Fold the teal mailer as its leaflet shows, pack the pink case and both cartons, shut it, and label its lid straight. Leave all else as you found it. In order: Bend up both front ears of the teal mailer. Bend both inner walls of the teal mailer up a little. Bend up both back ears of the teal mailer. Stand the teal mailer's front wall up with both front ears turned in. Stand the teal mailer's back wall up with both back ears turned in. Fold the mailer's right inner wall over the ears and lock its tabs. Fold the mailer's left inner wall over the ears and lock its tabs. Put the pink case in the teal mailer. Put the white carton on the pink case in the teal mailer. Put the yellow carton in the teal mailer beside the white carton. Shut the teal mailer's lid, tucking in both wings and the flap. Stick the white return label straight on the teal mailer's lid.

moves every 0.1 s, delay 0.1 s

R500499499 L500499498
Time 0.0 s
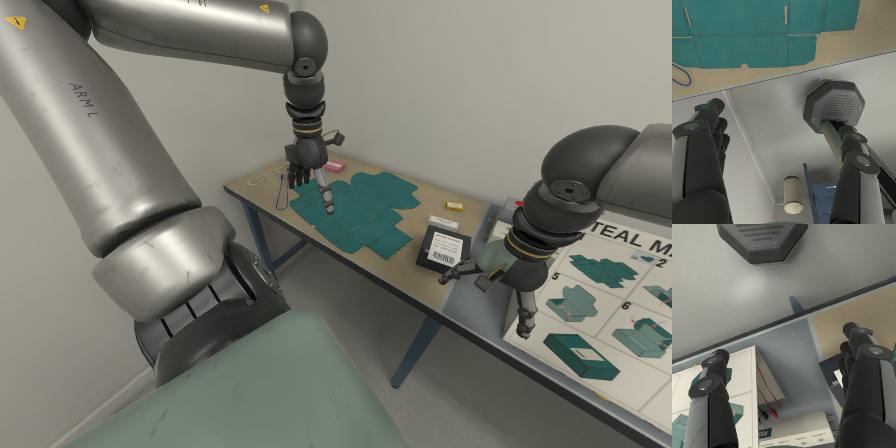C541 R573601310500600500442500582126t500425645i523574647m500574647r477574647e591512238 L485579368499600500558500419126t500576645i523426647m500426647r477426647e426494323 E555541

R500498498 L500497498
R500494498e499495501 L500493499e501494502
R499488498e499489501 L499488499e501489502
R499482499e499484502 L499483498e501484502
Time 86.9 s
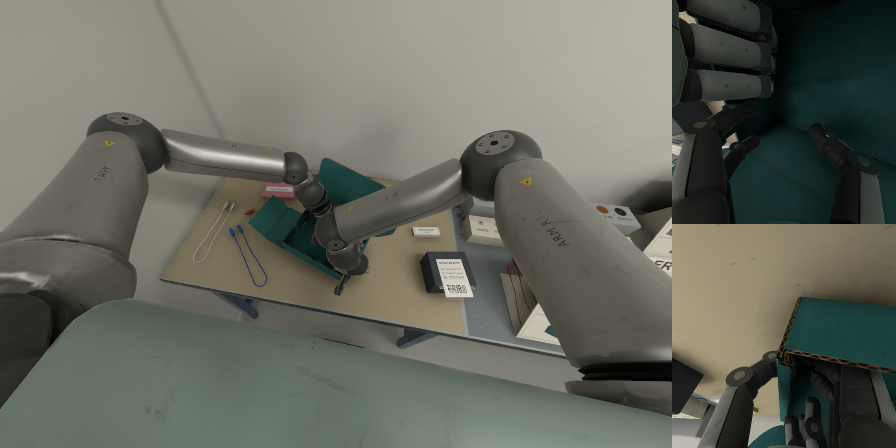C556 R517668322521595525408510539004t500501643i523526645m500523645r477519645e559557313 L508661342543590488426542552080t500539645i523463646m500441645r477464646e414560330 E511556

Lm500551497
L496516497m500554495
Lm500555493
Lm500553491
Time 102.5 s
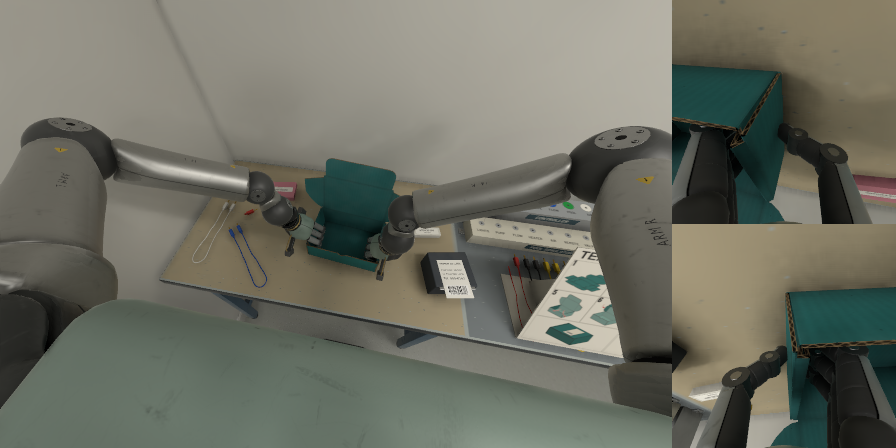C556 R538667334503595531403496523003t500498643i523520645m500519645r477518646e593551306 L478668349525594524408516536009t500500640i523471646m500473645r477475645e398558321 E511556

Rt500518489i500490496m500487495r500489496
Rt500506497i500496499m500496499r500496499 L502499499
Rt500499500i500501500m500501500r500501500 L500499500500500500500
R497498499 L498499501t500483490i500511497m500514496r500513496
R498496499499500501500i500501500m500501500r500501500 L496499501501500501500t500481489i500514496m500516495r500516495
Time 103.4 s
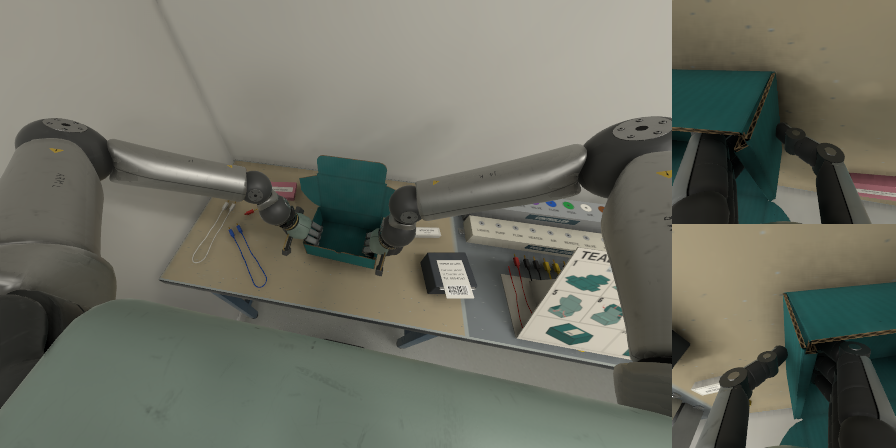C556 R536657335501596527403494525010t500495644i523523645m500523646r477523646e595544304 L476669350524594524408514537005t500498641i523472645m500475645r477477645e398558321 E511556

R489467507496499507500t500477501i500513501m500517500r500515499e508480494 L501499499502499506500t500486493i500511497m500513497r500511497
R481476514497497511500t500479501i500514501m500515500r500517499 L502499498502499507500t500487493i500510498m500510498r500508498e518497511
R475486518498495514500t500482501i500514501m500512501r500512500 L502499498503498507500t500490495i500509498
R472493520499493514500t500486500i500511500m500507500 L502499499503498506500
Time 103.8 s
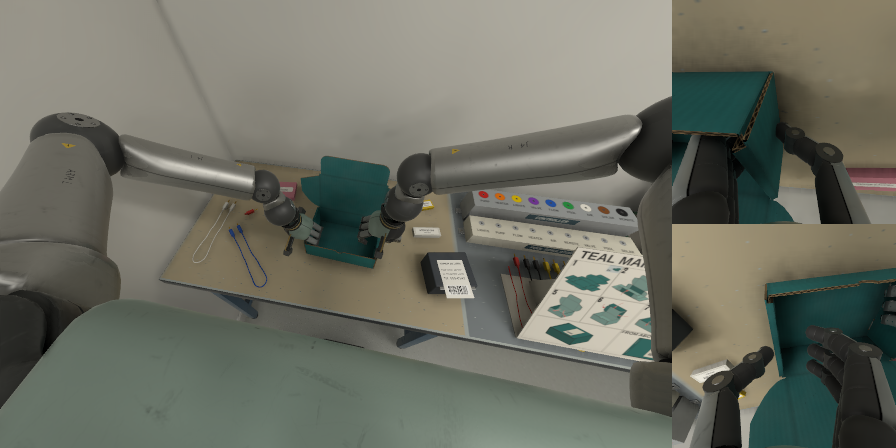C556 R529644339489597521404484524049t500473645i523537647m500539646r477539646e599539302 L476668350515595527407504536005t500498642i523472645m500475646r477478645e404556325 E511556

R468498522499493513500t500491500i500506500m500502500r500501500 L501499498502499506500
R464499525500494512500i500501500m500499500r500498501e489514507 L501498498502499505500t500488495i500510498m500512497r500510497
R462502525500496508500i500499500m500498500r500497500e476512512 L501499499501499503500
R462504525500498504500i500498500m500497500r500497500e468510514 L500499499
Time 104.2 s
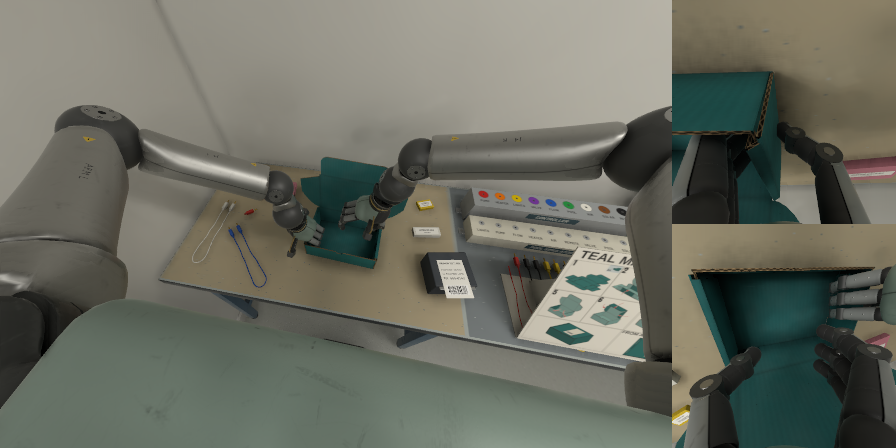C556 R514643349469593518407467515062t500463645i523545647m500543647r477542647e593545305 L476668350507595531406496534006t500499643i523473645m500475646r477478645e409556327 E511556

R461506525i500497500m500497500r500497500e462512515 Lt500486492i500511497m500512496r500511496
R463508523i500497500m500497500r500497500e460513514
R472515516i500497500m500497500r500496500e464514510
R483522509i500497500m500497500 L501500498
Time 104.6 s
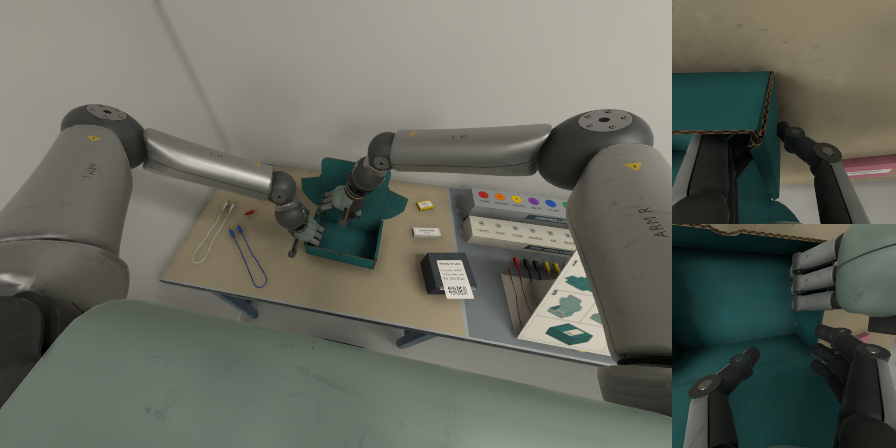C556 R497647360467593517407465514060t500462645i523542647m500540647r477539647e576550310 L476668350506595531406495534005t500498643i523473646m500475646r477478645e410556327 E511556

R493519504i500496500m500497500
R499515500501500501500i500496500 Lt500487493m500513496
R501508499i500496500m500498500
Ri500495500
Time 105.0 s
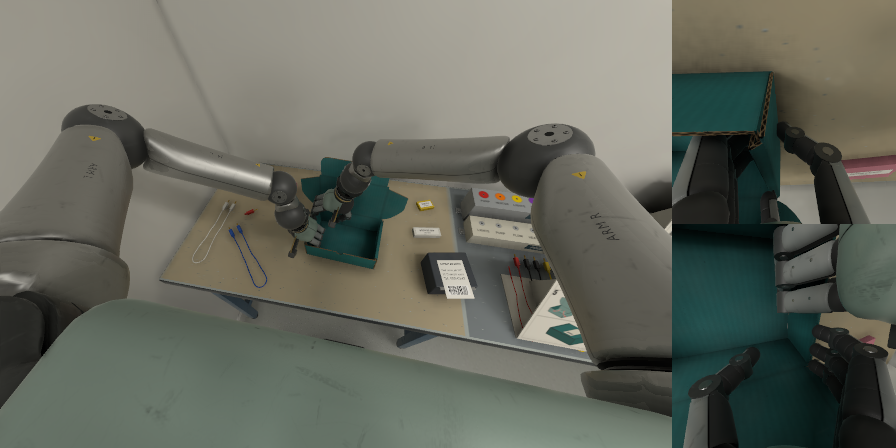C556 R493654362466592517408464513058t500462645i523541646m500538647r477537647e573555311 L476669350506595531406495534005t500499643i523473646m500476646r477478645e410557327 E511556

Ri500494500
Ri500493500m500498500
hold
Ri500493501
Ri500492501 L501497499
Ri500491501m500498500 L501496500
hold
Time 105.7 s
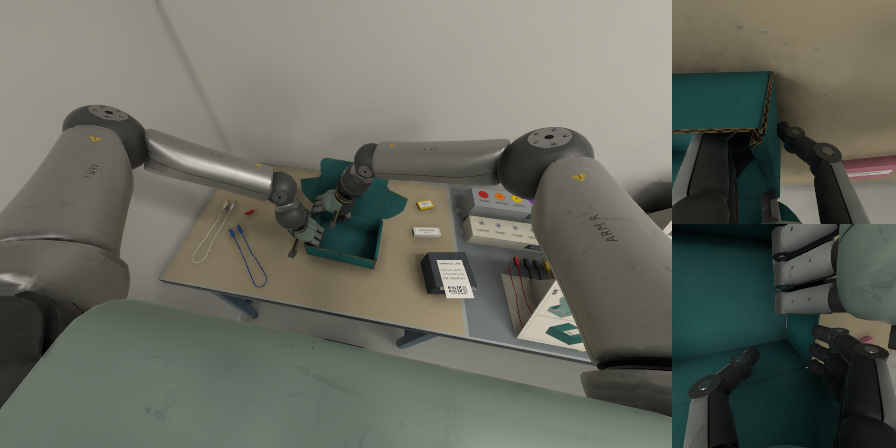C556 R493654363465592517408463513057t500462645i523539646m500537647r477536647e574555311 L476668350506595531406495534005t500499643i523473646m500476646r477478645e410556328 E511556

R503504498i500490500m500499500
Ri500490500
hold
R504507497i500489500m500501500
R506512497m500501500 L501499499501500501500
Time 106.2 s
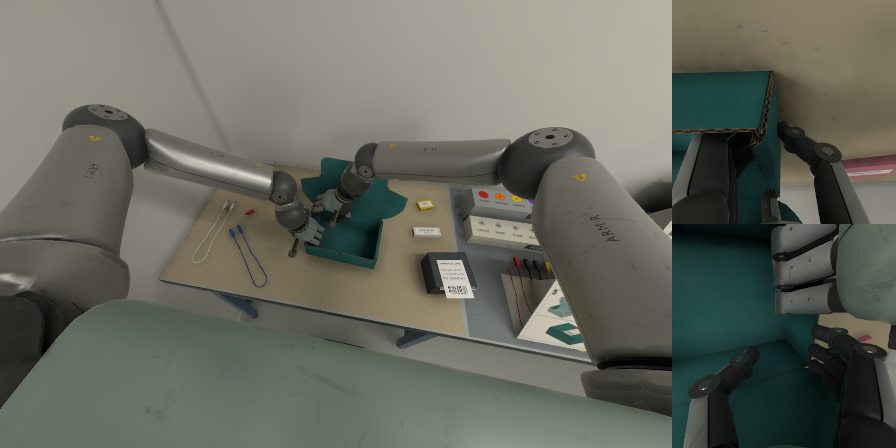C556 R493654363464592518408462514056t500462645i523539647m500536647r477536647e574555311 L476668350506595531406495534005t500499644i523473646m500476646r477479645e410556328 E511556

R509516496i500488500m500500499 L501500499501500502500t500485492i500512497m500513496r500511497
R510520496i500486500m500499500 L501501499500500502500
R509522495 L501503499500500502500
R509525495i500480500m500494500 L501504499500500503500t500482489i500512496m500513495r500511496
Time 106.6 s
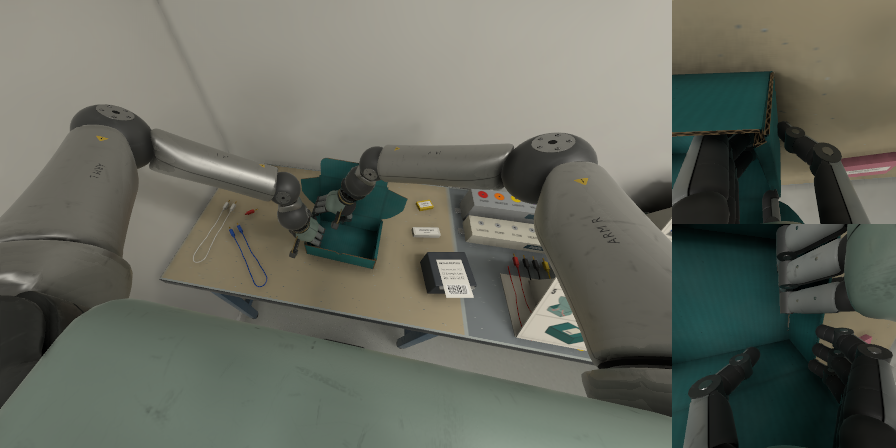C556 R495656364461590518410459513062t500462645i523545646m500542646r477536647e577557311 L476669351503595532406492534004t500499644i523475645m500478646r477480645e412557330 E511556

R508526495i500477500m500492500 L501505499t500479487i500513496m500515495r500513496
Ri500474500m500489500 L500505499500501501500t500478485i500514495m500516494r500514495
Ri500471500m500486500 L500504499t500478486m500515495
Ri500468499m500484500
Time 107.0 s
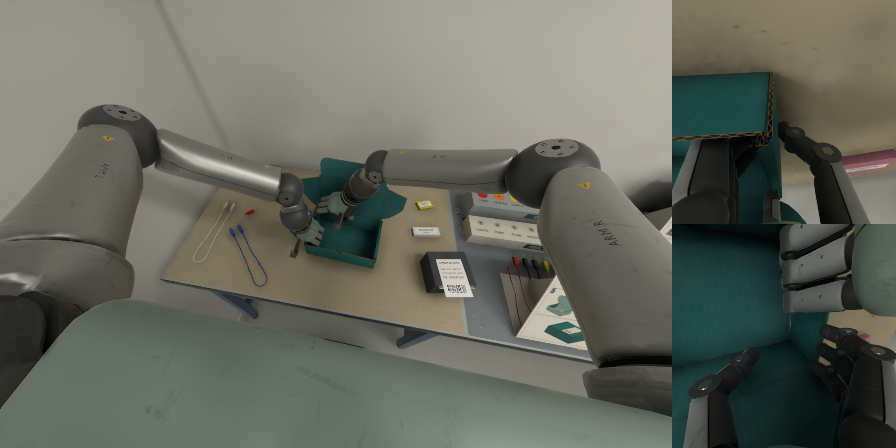C556 R495657364459589518411456513065t500462645i523548646m500545646r477536647e578559311 L476669352502594533407490534003t500499643i523475645m500478645r477480645e414557331 E511556

R506523495i500466499m500483500
R506524495i500464498m500481499 L501505499500500502500
R507526495i500463497m500480499 L501506499501500505500
R509528494i500462497m500479499 L501506499501500507500
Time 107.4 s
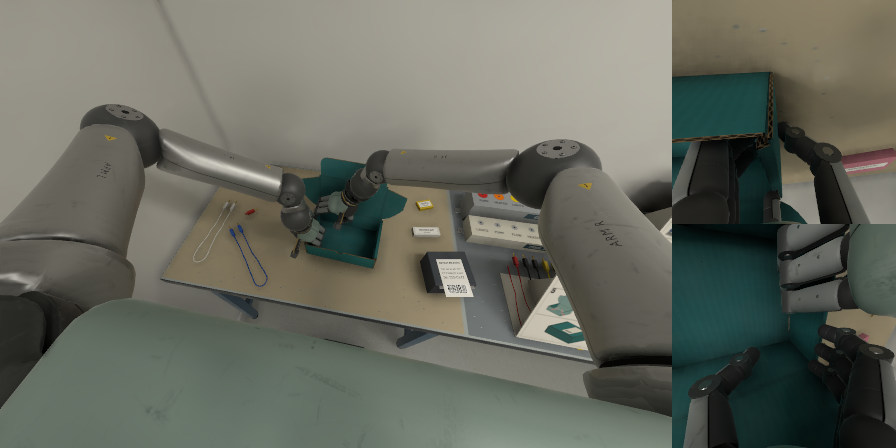C556 R495657364458589518411456513063t500462645i523546646m500543647r477536647e579559312 L476669352499594534407487534003t500499643i523475645m500478645r477480645e416558332 E511556

R510529494i500461496m500479498 L501507498501500508500e528502507
R509530494i500459495m500477498 L501508498501500507500
Ri500457494m500476497 L501508499500500505500
Ri500456494m500475497 Lt500473480i500514497r500512496
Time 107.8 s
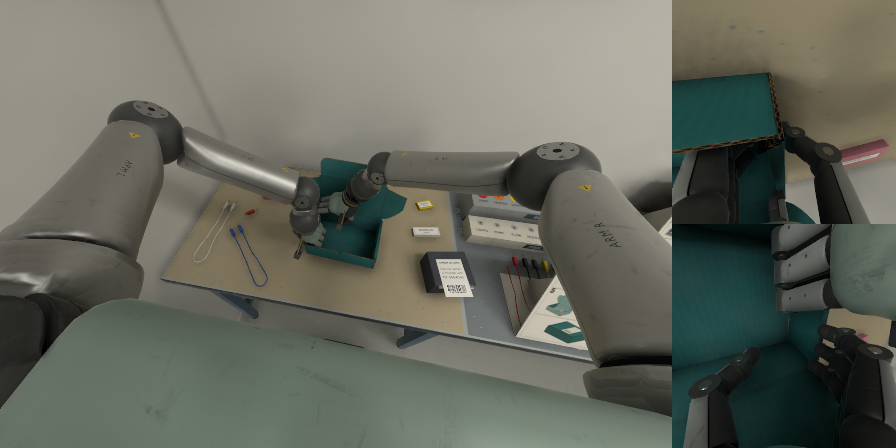C556 R495657365457588518412454513063t500462645i523546646m500543647r477536647e579560312 L476669352491593536408478533004t500499644i523475645m500478645r477481645e424557334 E511556

Ri500456493m500474497
Rm500473496
R508521494t500503500i500489500m500494499r500497500 L500507499499500499500t500477484i500511498m500512497r500510497
R505505495500499487500t500507500i500498500m500499499r500493500e480486505 L499505499498499496500t500482489i500508499m500509498r500506499
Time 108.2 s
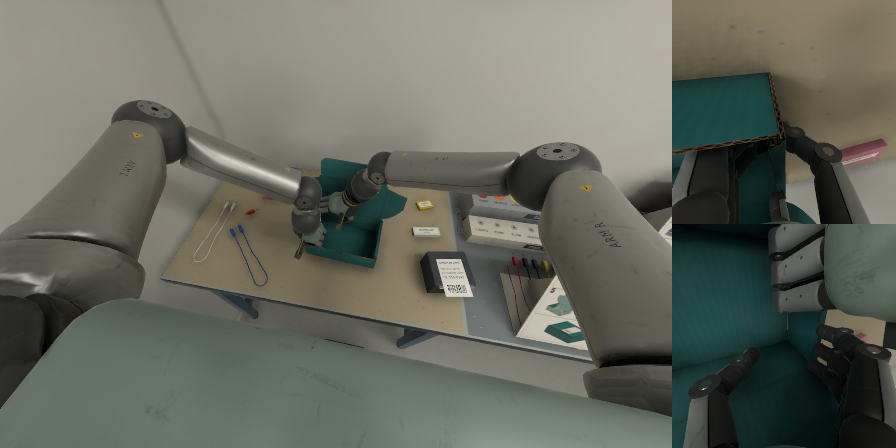C556 R495657364457589518412455513061t500463645i523545647m500542647r477536647e579560311 L476669352492593536408480532004t500499643i523474645m500477645r477481645e423557334 E511556

R502488494500496488500t500510500i500499500m500500499r500490500 L499504499497499493500t500486492i500506500m500506499r500504499
R498470493501493490500t500512500i500499500m500499500r500489500 L499502499497498491500t500488494i500505500m500505499r500503500
R500460492502490492500t500508500i500500499m500499500 L498501498498497491500t500490495i500504500m500505499
R508465489503486491500t500503499i500496500m500495500r500499500 L498500497498497492500t500492496i500503499m500505499r500504499
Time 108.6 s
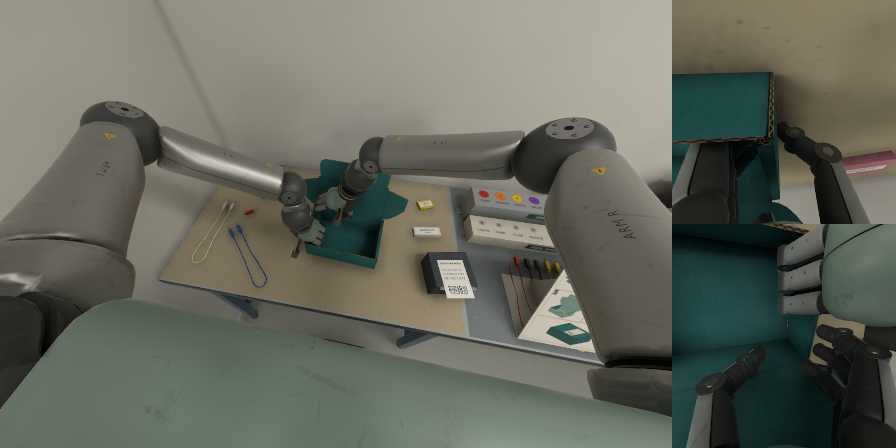C556 R496646360466593515406465505051t500473645i523545647m500542647r477525647e576548310 L476668350503595532405493530005t500498643i523474646m500476646r477477646e413557328 E511556

R514472487503484491500t500501500i500499500m500499500r500499500 L498499497497498492500t500493496i500503499
R515474487502484491500t500504500i500496500m500497500r500497500e497468497 L498497498497498491500t500494497
R515475487502485491500i500494500m500495500r500495500 L499497499498498492500i500502499
R514476487502485491500i500491500m500491500 Lt500495498m500505499
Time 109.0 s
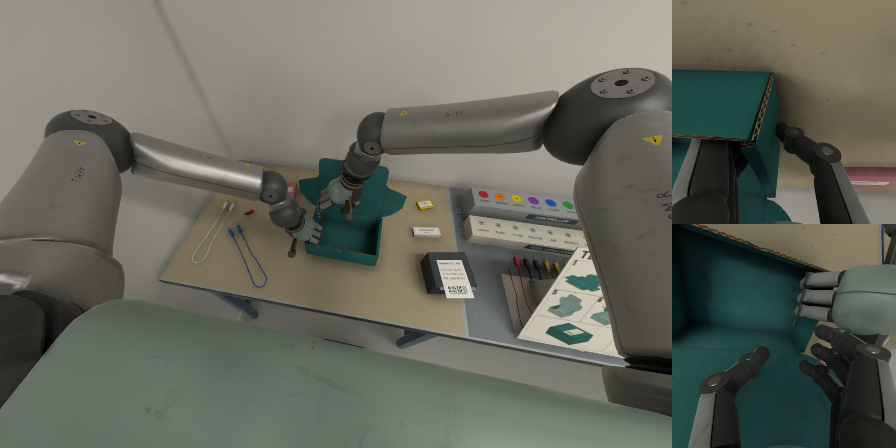C556 R501635355476596512404479481044t500476645i523541646m500538646r477523647e576534309 L475668350514595528404506527005t500498643i523473646m500475647r477477646e403557324 E511556

R516476487502484492500i500489500m500489500 Lt500498500i500501500m500503499r500504499
R516476488502484492500i500488500m500488500 L501499499
R515476490502485492500i500488500m500488500
R513476493502485492500i500488500m500495500 Lr500503499
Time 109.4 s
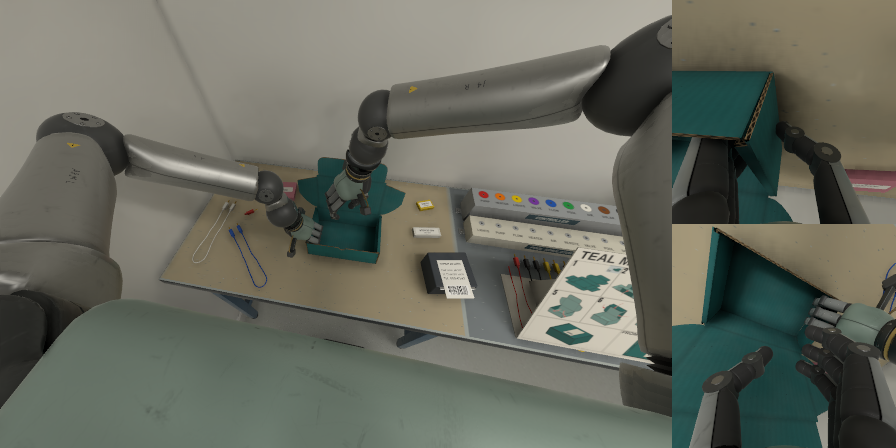C556 R508624350486598511410492458030t500478645i523529647m500525647r477520647e576522306 L475668350515595528404507527006t500499644i523473646m500475647r477477646e402557324 E511556

R512476496503484492500i500495500m500495500
R512476498503484492500i500495500e492475491
R512476502504485492500t500503499i500500499m500498500r500498500
R512477505504485492500t500501500i500498500m500499500r500499500
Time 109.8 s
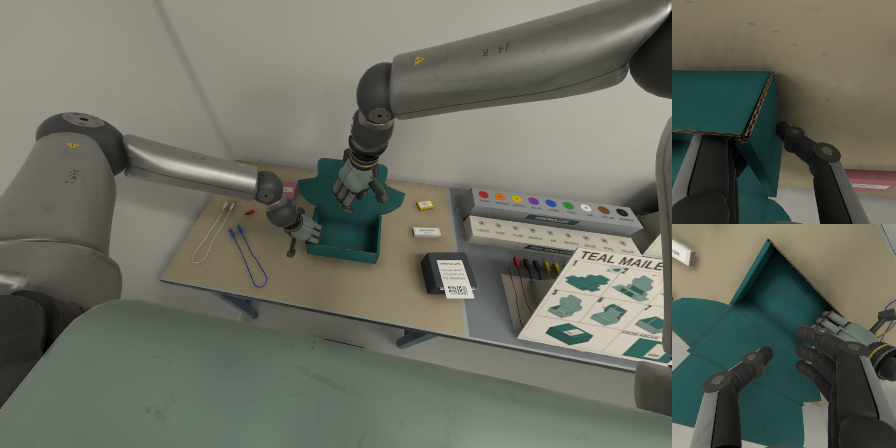C556 R514614350495599514422505437025t500478645i523522646m500521647r477520647e574511301 L475668350515595528404507527006t500499644i523473646m500475647r477477646e402557324 E511556

R511477506504484493500
R511477508504485493500t500499500r500501500
R511477508505485492500i500499500
R511476509505484492500
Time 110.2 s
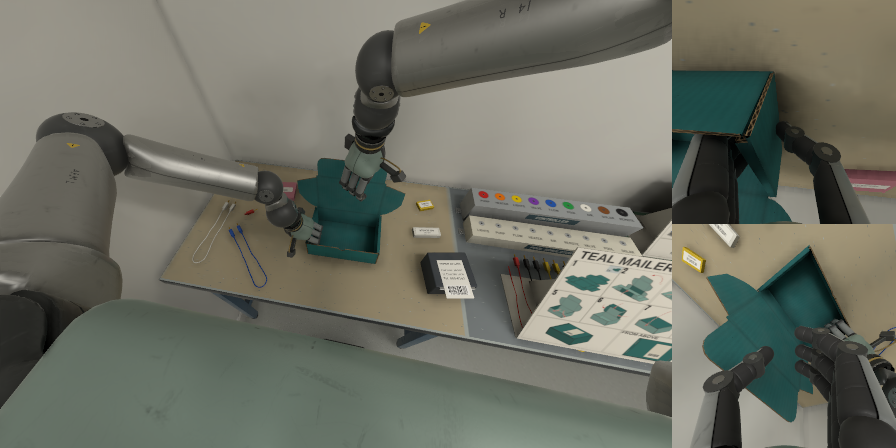C556 R518604354502598520440517422024t500479645i523521646m500521646r477520647e571503297 L475668350515595528404507527006t500499644i523473646m500475647r477477646e402557324 E511556

R511476509505484493500
R511477509504485493500
R513482515504487493500e492489492
R513491527503490495500e490499500
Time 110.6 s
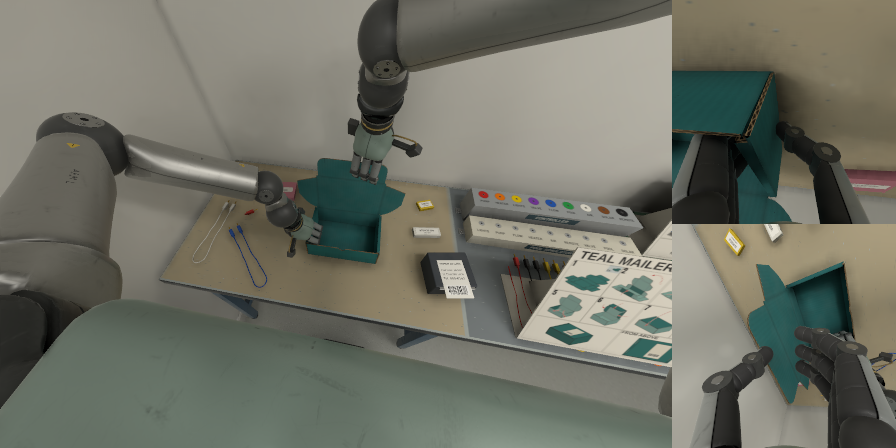C556 R523594360507596528462528412025t500478645i523521646m500521646r477520647e569496293 L475668350515595528404507527006t500499644i523473646m500475647r477477646e402557324 E511556

R511498528502494497500e492506506
R506501515e496505505
R502500503
hold
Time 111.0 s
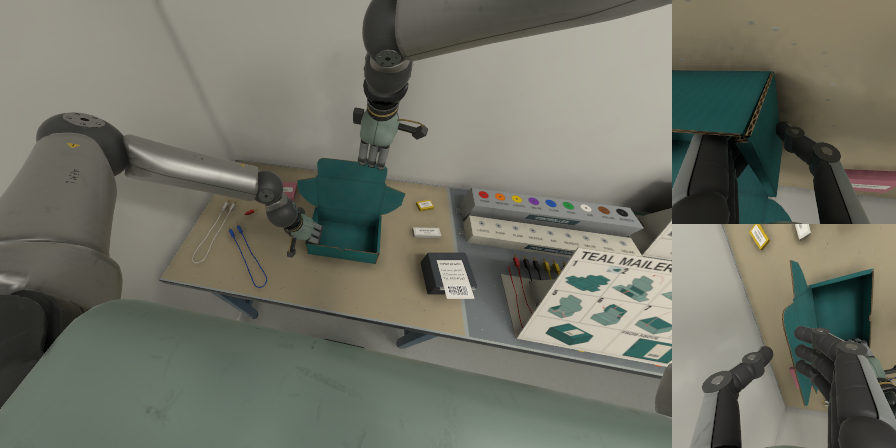C556 R526594367508595529468530410025t500478645i523521646m500521646r477520647e567498293 L475669350515595528404507527006t500499644i523473646m500475647r477477646e403557323 E511556

hold
hold
hold
L500501499
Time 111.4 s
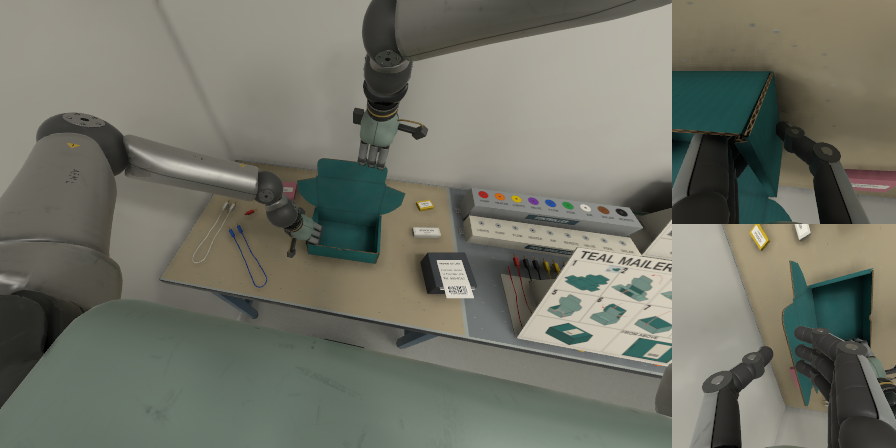C556 R526594367508595530468531410025t500478645i523521646m500521646r477520647e567498294 L475668350515595528404507527006t500499644i523473646m500475647r477477646e402558324 E511556

hold
hold
hold
R495511503500495500500 Lt500495497i500503499m500504499r500505499
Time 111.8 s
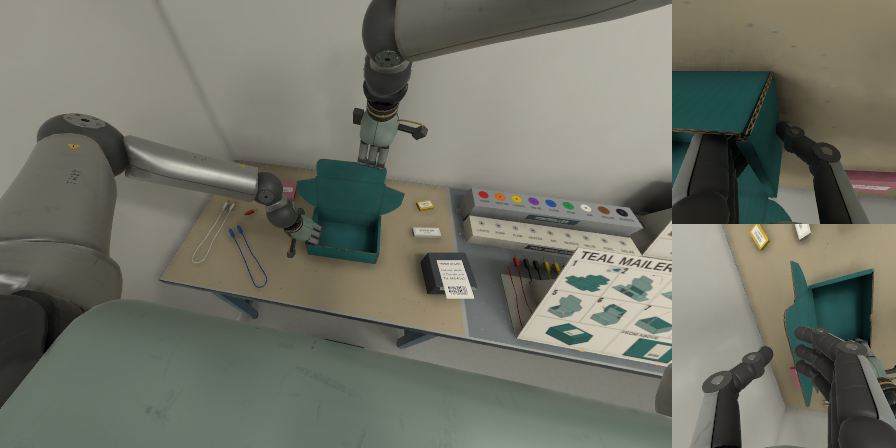C556 R526594367508595530468531410025t500478645i523521646m500521646r477520647e567498294 L475669350515595528404507527006t500499644i523473646m500475647r477477646e402558323 E511556

R490524507500490500500 Lt500489493i500507498m500508498r500508498
R492530505 Lt500482488i500511497m500513496r500513496
R498530501501498501500 Li500511497
R501530499503499500500
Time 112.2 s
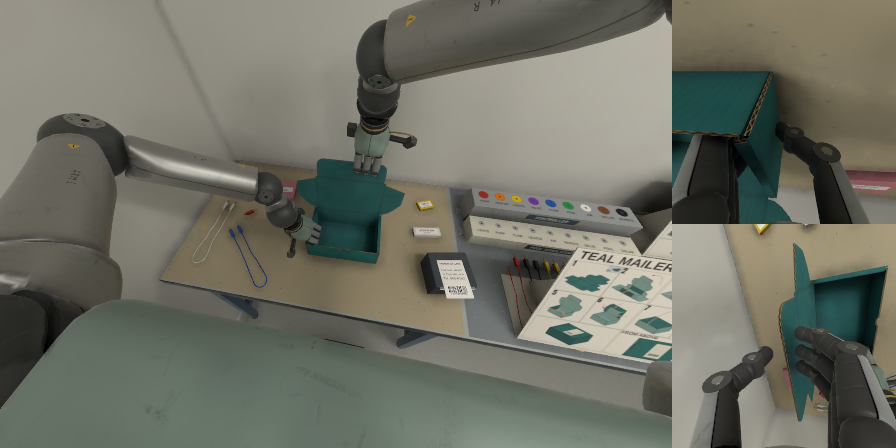C556 R522606370505595530476531408025t500478645i523521646m500521646r477520647e566505298 L475669350515595528404507527004t500497643i523474646m500476646r477478646e403558323 E511556

R502530498506500499500 L501499498
R501530498507500499500e496516509
R500528498508500499500e499518509
R500518495512500498500e505517508
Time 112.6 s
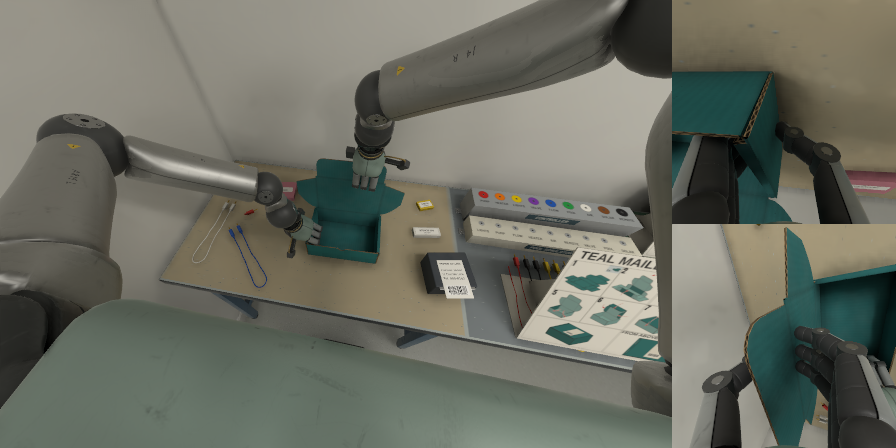C556 R522619370507592539477540411025t500478645i523521646m500521646r477520647e565511303 L475669350515595528404507527004t500497643i523474646m500476646r477478646e402558324 E511556

R500505491515500498500e508511505
R500499490517500498500e504509504
R501499493518500497500r500499500e496508504
R500499497519500497500
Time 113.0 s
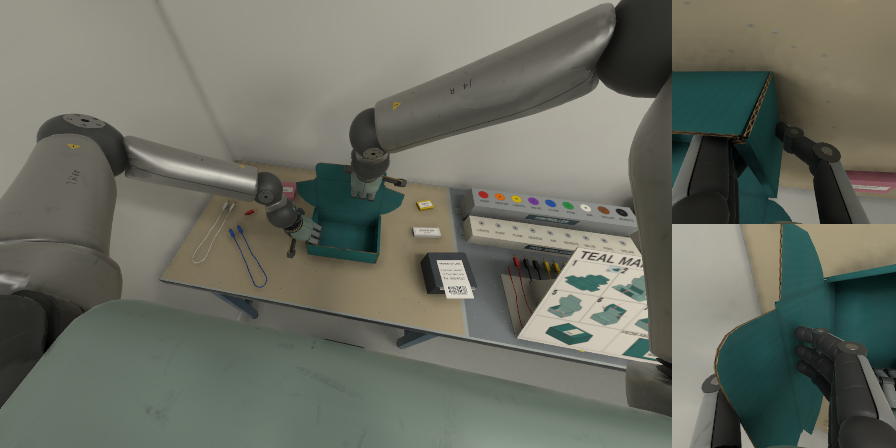C556 R522620368510579560479561424026t500478645i523521646m500521647r477522647e567515304 L475669350515595528404507527004t500497643i523474646m500476646r477478646e402558324 E511556

R501499498519500497500t500504499i500498499m500498499r500496499
R501499498519500497500t500505498m500497499e482513506
R502500498519501497500t500505499r500493499e482523509 Lt500481487i500513497m500514496r500514495
R502500499519501497500r500494499 Lt500478484i500514496m500516495r500516494
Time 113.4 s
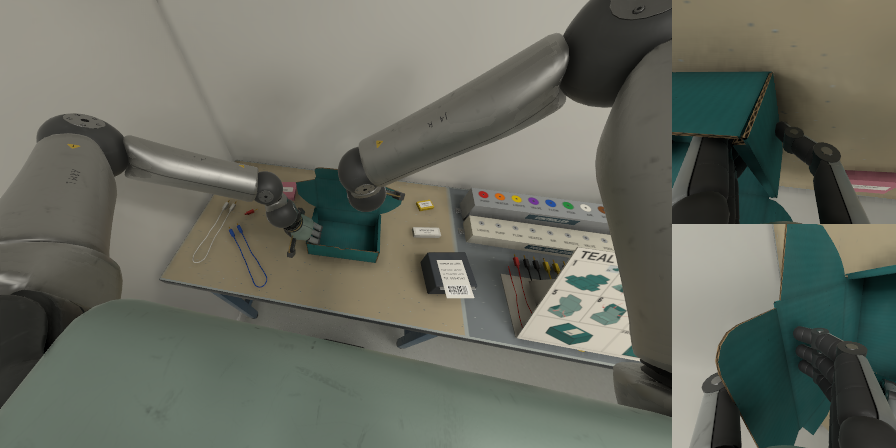C556 R522620367512560579482580442024t500480644i523519646m500521646r477524647e561519307 L475669350515595528404507527004t500497643i523474646m500476646r477478646e403558324 E511556

R502500499519501496500 Lt500476482i500516495m500518494r500517494
R501500500520501496500
R501499500518501497500
R501496499505501499500
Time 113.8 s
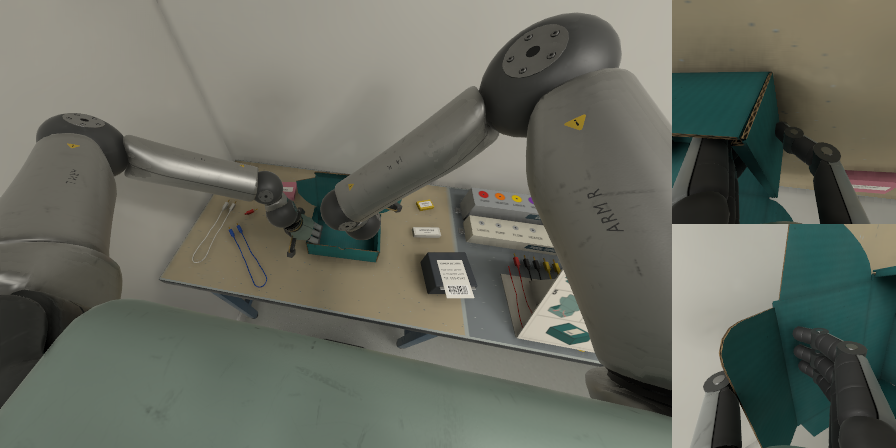C556 R522620367515538591486592464020t500481644i523519646m500519646r477524647e547529309 L475669350515595528404507527003t500497643i523474646m500476646r477479646e403558324 E511556

R502492498493501501500i500499500
R503489496487501502500t500503499i500498500m500498500r500494499
R502487494485501503500m500499500
R500478494484501503500t500501500i500499500r500496499e531470489
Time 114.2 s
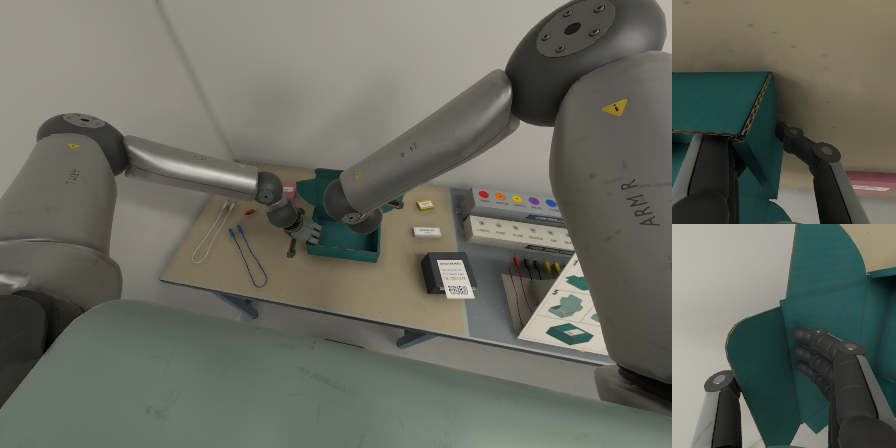C556 R522616366514553584483584449017t500482643i523518646m500517646r477520647e558520307 L475669350515595528404507527003t500497643i523474646m500476646r477478646e402558323 E511556

R499470493484500503500i500500501e530468486 Lt500481487i500513496m500514495r500514495
R498466492484500503500t500498501i500501501m500501501 Lt500485490i500511497m500512496r500512496
R499465491484500503500t500496502i500503501m500503501r500502501
R500461490484500503500t500496501
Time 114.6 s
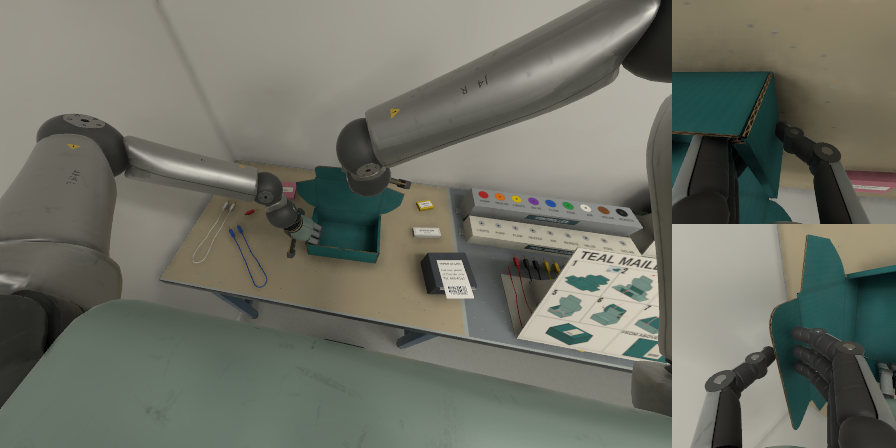C556 R521603362511572568480569430019t500482644i523518646m500518646r477518646e571508300 L475669350515595528404507527004t500498643i523474646m500476646r477479646e402558324 E511556

R500460489486500503500e515475481
R500473492492500502500r500501500e504481486
R499490496497500500500
hold
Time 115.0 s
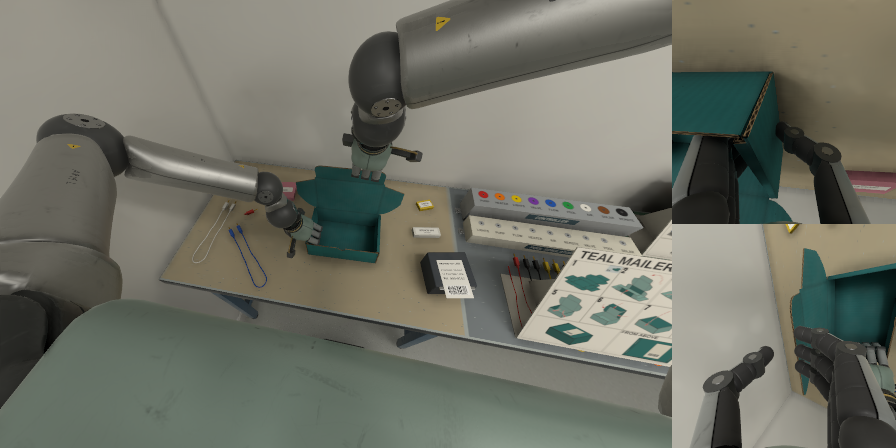C556 R520592359509581558479558422024t500479645i523520647m500520647r477520647e574500295 L475669350515595528404507527004t500498643i523474646m500476646r477479646e402558324 E511556

hold
hold
hold
R502499498
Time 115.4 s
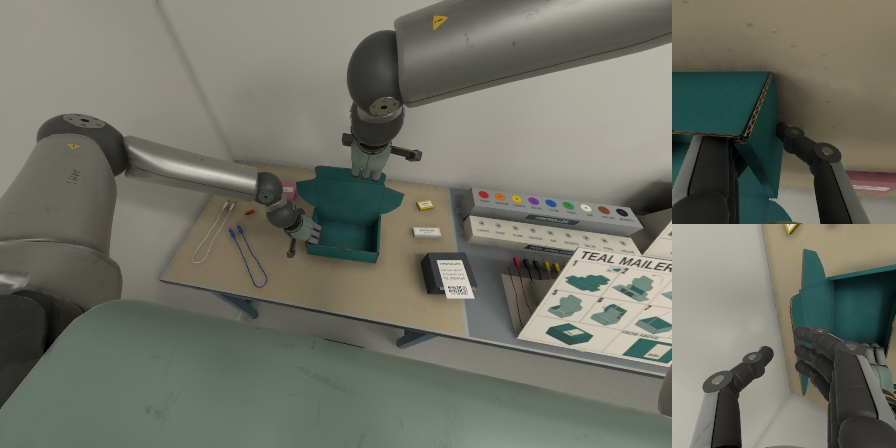C556 R521592359510581558479558421024t500478645i523520647m500520647r477520647e574500294 L475669350515595528404507527004t500498643i523474646m500476646r477479646e402558323 E511556

L501498498
hold
L501499499
hold
L501499499
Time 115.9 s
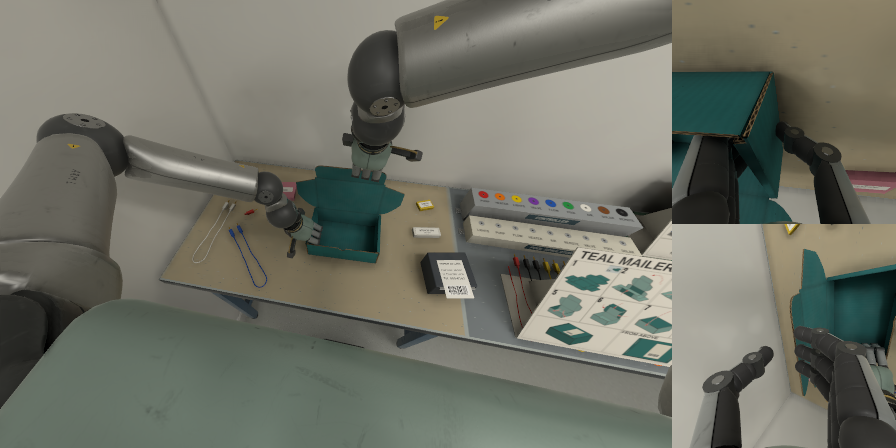C556 R521592359510581558479558422024t500478645i523520647m500520647r477520647e574500294 L475669350515595528404507527004t500498643i523474646m500476646r477479646e402558324 E511556

R499498499497500501500t500496500i500503500m500504500r500504500 Lt500492496i500505499m500506499r500506499
R494495501492500502500t500493500i500507500m500507500r500507500 Lt500499500i500501500m500501500r500501500
R503497495489501503500t500490500i500510500m500510500r500510500 L501498499t500501500i500499500m500499500r500499500
R523504482490505504500t500488500i500512500m500511500r500511500
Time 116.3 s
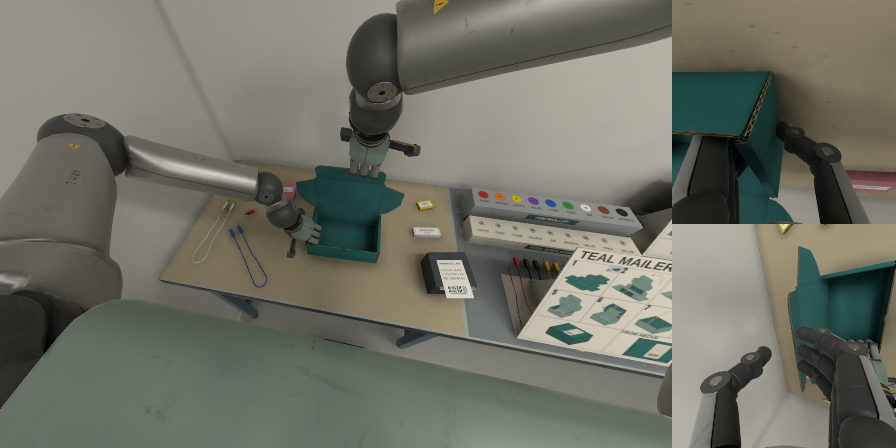C556 R520592359508587549477549416035t500473645i523525647m500526647r477526647e576500294 L475669350515595528404507527006t500499644i523473646m500475647r477477646e403558324 E511556

R540509472492508505500t500487500i500512500m500512500r500512500 L502489499499499500500t500501499i500499499m500499499r500499499
R545510469492508505500t500487500i500512500m500512500r500512500 L504472498497497501500i500499500e504482503
R544511469492508505500 L505460498495495502500t500505500i500495500m500495500r500495500
R543512470492508505500e541507483 L504458499494494502500t500516501i500491501m500492501r500490501
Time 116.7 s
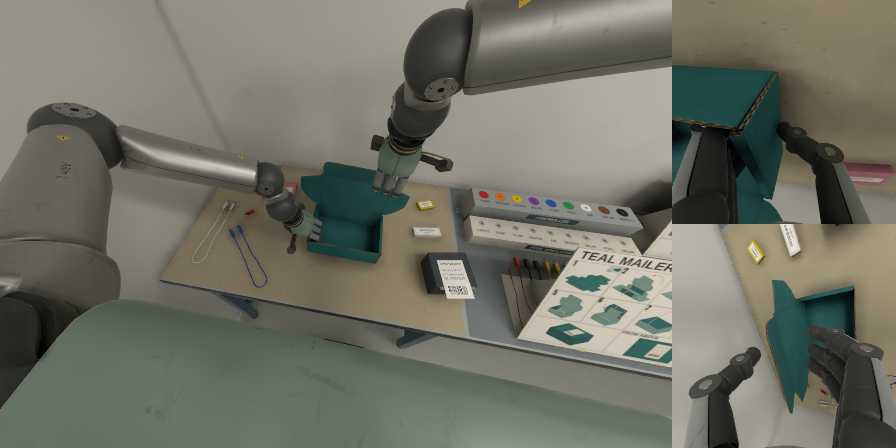C556 R538596346506593537464537414061t500460645i523539647m500539647r477539647e594503289 L476658350513596525403507523010t500501643i523471646m500474646r477475646e403551324 E511556

R541516474492507504500 L497464500494499502500t500526501i500488501m500489501r500486501
R540523478492505503500 L485474503496507502500t500527501i500487501m500488500r500486500
R534533484493501502500 L476485505497512503500t500524501i500487500m500487500r500488500
R528541492494497501500 L472494505498515503500t500519501i500487500m500487500r500489500
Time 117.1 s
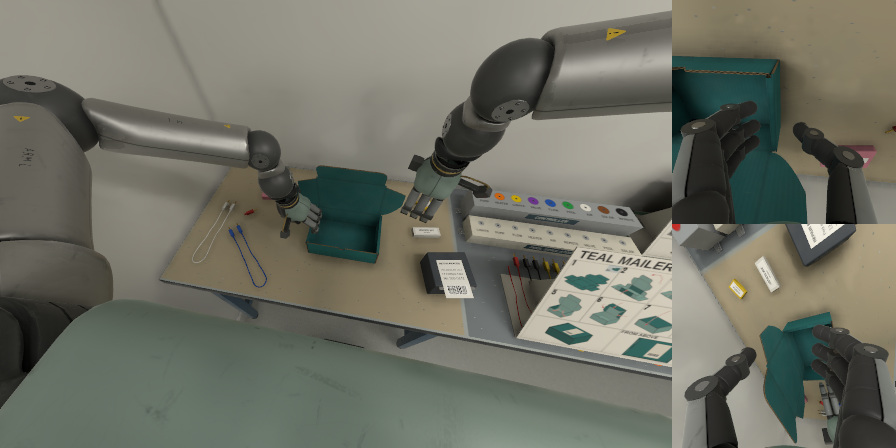C556 R555607337503596526456525414065t500458645i523541647m500541647r477540647e610510283 L471647351511598518404505529048t500526645i523458647m500461647r477460647e399544322 E511556

R525546498495494500500 L470498506499517503500t500516500i500487500m500487500r500489500
R523547500495493499500e509527507 L470500506499517503500t500514500i500487500m500488500r500489500
R522547502496492499500e509531507 L472499506500517503500t500513500i500488500m500488500r500489500
R522547503496491499500e511537506 L472499506500517503500t500513500i500488500m500488500r500488500
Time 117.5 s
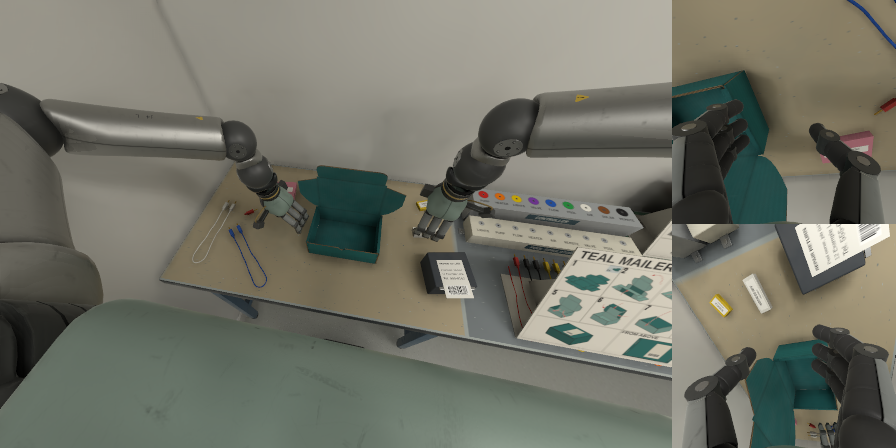C556 R565627337502598519466518408065t500458645i523541647m500541647r477541647e616523285 L458647354511599513415502553079t500543645i523442647m500446647r477447647e390543316 E511556

R524544508494490500500 L474499508499517503500t500513500i500488500m500488500r500488500e490495492
R527537518493489500500 L477499511499517503500t500513500i500488500m500488500r500488500e497495497
R526527529493486499500e489522516 L479499514500517503500t500514500i500491500m500490500r500488500e500496500
R525517536492485499500e481521521 L481500517500517503500t500514500m500491500r500490500
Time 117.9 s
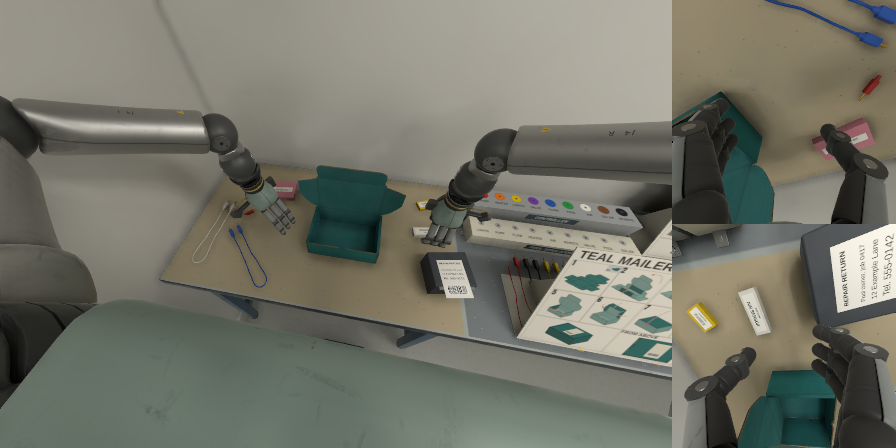C556 R576645346500600508483508402065t500458645i523541647m500541647r477541647e616535290 L447647359510599509432500573107t500556645i523427647m500431647r477432647e387541313 E511556

R520518535492487499500e475522524 L485499521499517503500t500513500
R513530524495490499500e478531521 L488499524499517503500r500497500
R507531513498494500500e484529514 L492499529500517503500
R504516503e491515506 L497498532500517503500
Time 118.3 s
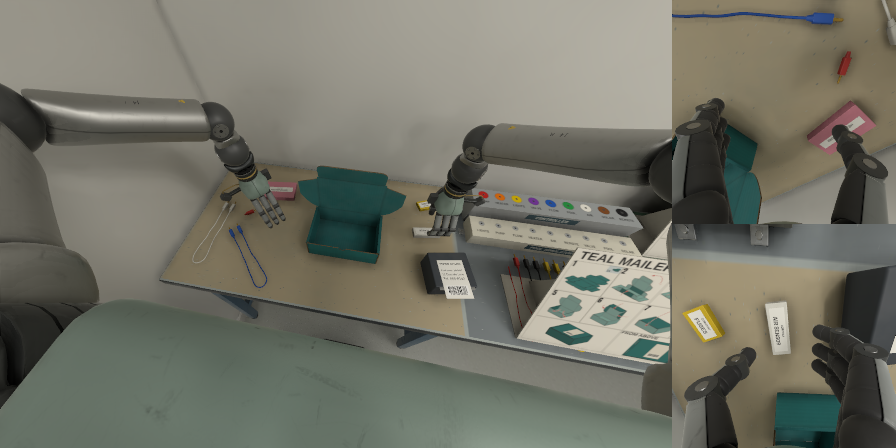C556 R583656357500600499498499400065t500458645i523541647m500541647r477541647e607546297 L442647370508600505453499588125t500568645i523426647m500426647r477426647e392540316 E511556

Re497504502 L500497535500516503500e531505521
L501497537500516503500r500501500e535505522
R500499499 L501500537499517503500r500502500e541507523
L502499539499517503500m500501500r500503500e544510522
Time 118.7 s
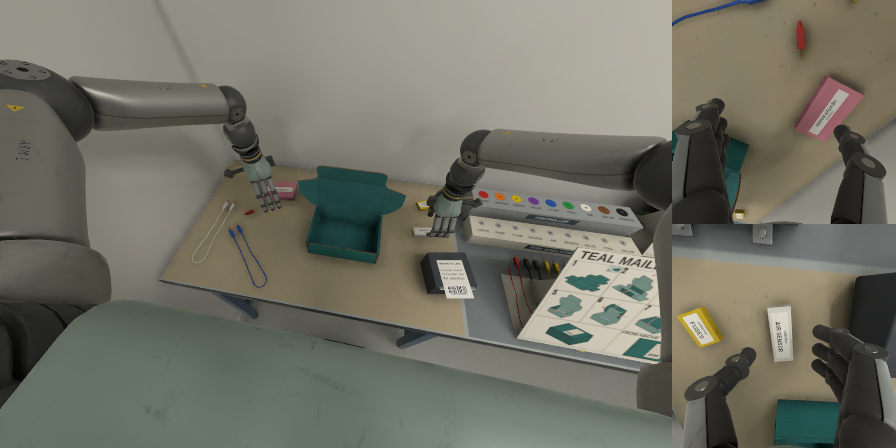C556 R583657357500600500498500400065t500458645i523541647m500541647r477541647e607546298 L441646386505600502477499597126t500569645i523426647m500426647r477427647e406541325 E511556

L502500539500517503500m500502500e548513521
L501503538500516503500m500503500r500502500e557521519
L501511532500514503500r500502500e561530515
L500527522501510502500i500501500m500502500r500503500e556543509
